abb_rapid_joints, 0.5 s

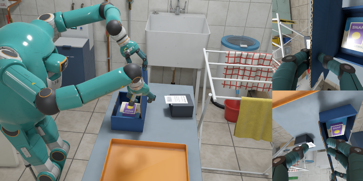R joints 77 59 -48 77 107 -77 -134, 583 -180 232, 14 56 -81, -97 25 1, 38, tips 0 -28 145, 12 27 146, -12 27 146. L joints 107 43 -75 98 -112 83 -100, 563 27 278, 57 -1 -82, -82 0 -57, 0, tips 0 8 145, 12 -8 147, -12 -8 147. Torso joints 476. Base. Camera 652 -1233 902, -8 86 -51, 99 10 2
T_ROB_R: MoveAbsJ [77.1,59.2,-47.6,76.7,106.6,-77.0,-134.2], vmax, fine, tool0;
T_ROB_R: g_MoveTo 38.1;
T_ROB_R: Set_thumb [0.0,-28.1,145.5];
T_ROB_R: Set_index [11.5,27.0,146.2];
T_ROB_R: Set_middle [-11.5,27.1,146.4];
T_ROB_L: MoveAbsJ [106.7,42.7,-75.3,98.4,-111.6,82.8,-99.5], vmax, fine, tool0;
T_ROB_L: g_MoveTo 0.0;
T_ROB_L: Set_thumb [0.0,7.9,144.7];
T_ROB_L: Set_index [11.5,-7.8,146.7];
T_ROB_L: Set_middle [-11.5,-7.8,146.8];
Set_torso [475.5];
Set_base [0.0,0.0,0.0];

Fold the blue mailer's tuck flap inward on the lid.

T_ROB_R: MoveAbsJ [77.3,59.2,-47.6,76.6,106.5,-77.1,-134.2], vmax, fine, tool0;
T_ROB_R: g_MoveTo 38.3;
T_ROB_R: Set_index [11.5,27.4,146.3];
T_ROB_R: Set_middle [-11.5,27.5,146.4];
T_ROB_L: MoveAbsJ [103.9,43.2,-83.3,117.3,-139.1,87.1,-78.1], vmax, fine, tool0;
T_ROB_L: Set_thumb [0.0,-1.3,140.6];
T_ROB_L: Set_index [11.5,4.7,141.2];
T_ROB_L: Set_middle [-11.5,4.6,141.4];
Set_base [0.1,0.0,0.0];
